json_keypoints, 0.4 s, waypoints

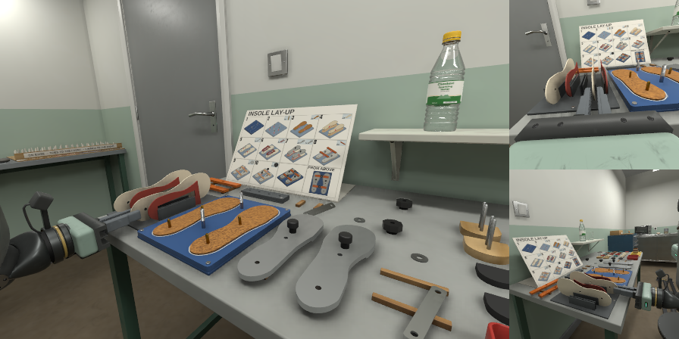R 404 523 14, 100 -1 3, -1 -100 0, 11. Base. Camera 171 -1 222, 78 58 -22, 59 -81 -3
{"arm": {"points": [283.7, 524.3, 10.6, 403.8, 538.8, 14.2, 403.5, 508.0, 14.1]}, "base": [0.0, 0.0, 0.000]}

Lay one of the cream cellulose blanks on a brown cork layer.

{"arm": {"points": [283.4, 524.3, 10.6, 403.4, 533.5, 14.0, 403.3, 513.5, 13.9]}, "base": [0.0, 0.4, 0.000]}
